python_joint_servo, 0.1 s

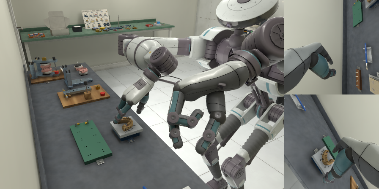R joints 130 30 -85 116 48 -95 59, 740 -2 75, 19 -33 -93, 95 30 9, 71, tips 21 -6 153, 22 116 156, 9 54 92. L joints 145 72 -85 110 67 -61 -14, 807 423 263, 54 46 -70, -71 70 -8, 10, tips 21 -36 153, 23 -80 155, 9 -55 93. Torso joints 270. Base. Camera 1046 670 527, -43 -79 -44, -88 48 0
right.servo_j([2.262, 0.525, -1.491, 2.032, 0.841, -1.663, 1.025])
right.gripper.move(0.071)
right.move_thumb(0.021, -0.006, 0.153)
right.move_index(0.022, 0.116, 0.156)
right.move_middle(0.009, 0.054, 0.092)
left.servo_j([2.528, 1.252, -1.490, 1.915, 1.166, -1.060, -0.250])
left.gripper.move(0.010)
left.move_thumb(0.021, -0.036, 0.153)
left.move_index(0.023, -0.080, 0.155)
left.move_middle(0.009, -0.055, 0.093)
torso.move(0.270)
base.move(0.000, 0.000, 0.000)

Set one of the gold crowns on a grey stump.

right.servo_j([2.252, 0.567, -1.472, 2.015, 0.869, -1.570, 0.926])
right.gripper.move(0.058)
right.move_thumb(0.021, 0.005, 0.153)
right.move_index(0.022, 0.111, 0.154)
left.move_thumb(0.022, -0.037, 0.154)
left.move_index(0.023, -0.079, 0.155)
